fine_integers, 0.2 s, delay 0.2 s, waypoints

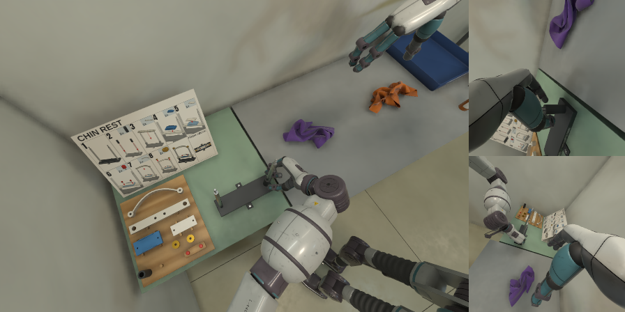R 514 -307 435, 0 0 -100, 59 81 0, 119, tips 21 -14 152, 30 130 154, 6 130 155. L 571 10 68, 43 46 -77, -75 66 -2, 21, tips 21 -29 153, 22 -87 155, 8 -54 91. Base. Camera 501 276 837, 28 -29 -91, -75 -66 -2
51375,-30729,43528,-9733,-29826,29,11900,2137,-1361,15191,2991,12963,15359,579,13030,15450,57078,1050,6784,-10324,22620,3375,2099,2124,-2907,15347,2250,-8725,15510,828,-5367,9068,0,0,0

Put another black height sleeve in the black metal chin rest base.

51348,-30760,43528,-9746,-29793,79,11900,2124,-1353,15192,2996,12954,15362,572,13022,15453,50962,1525,11119,-10252,22560,3461,2534,2132,-2615,15346,2157,-8939,15507,782,-5496,9379,-2,-7,2
